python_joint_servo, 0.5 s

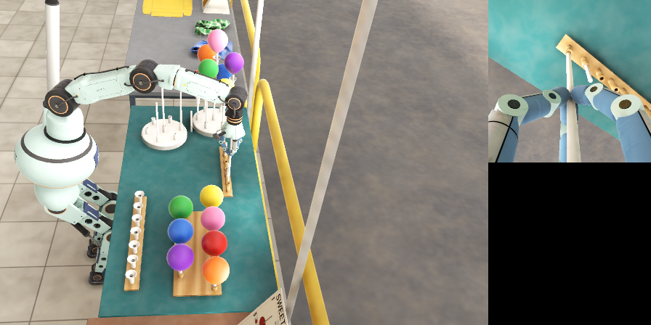R joints 26 51 41 3 80 -115, 586 -299 234, -2 -1 -100, 3 100 -1, 2, tips 0 -8 146, 9 5 146, -8 4 146. Torso joints 252. Base. Camera 143 -1703 1435, 26 72 -65, 96 -27 8
arm.servo_j([0.462, 0.898, 0.723, 0.051, 1.392, -2.004])
arm.gripper.move(0.002)
arm.move_thumb(0.000, -0.008, 0.146)
arm.move_index(0.009, 0.005, 0.146)
arm.move_middle(-0.008, 0.004, 0.146)
torso.move(0.252)
base.move(0.000, 0.000, 0.000)

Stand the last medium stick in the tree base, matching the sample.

arm.servo_j([0.464, 0.734, 0.774, 0.051, 1.503, -2.000])
arm.gripper.move(0.000)
arm.move_thumb(0.000, 0.001, 0.141)
arm.move_index(-0.004, -0.002, 0.138)
arm.move_middle(0.006, -0.003, 0.138)
